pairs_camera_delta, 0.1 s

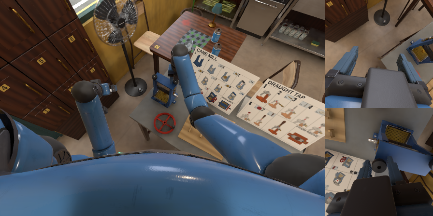R 80 -159 844, 0 43 90, -99 -11 5, 40. L -284 -89 687, -11 -16 98, 98 -17 8, 94. Base. Camera 1708, 0 -43 -90

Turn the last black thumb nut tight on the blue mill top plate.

R: position x=+0 y=+0 z=+0 rotation rx=+0.0 ry=-0.2 rz=-0.4 grip=-15 | L: position x=+0 y=+0 z=+0 | base forward=+0 left=+0 turn_left=+0.0
